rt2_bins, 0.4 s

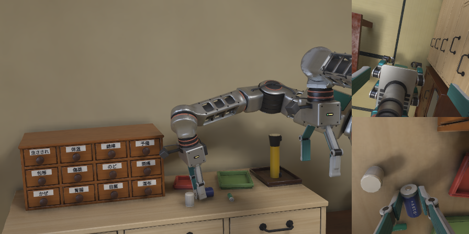R 635 -455 27, -20 -17 -96, 14 -98 14, 34. L 417 -43 196, 0 0 -100, 0 -100 0, 144. Camera 1024 1124 570, -20 -96 -18, -98 20 -4

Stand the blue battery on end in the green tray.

0 121 122 155 116 112 115 213 128 128 128 128 128 128 0
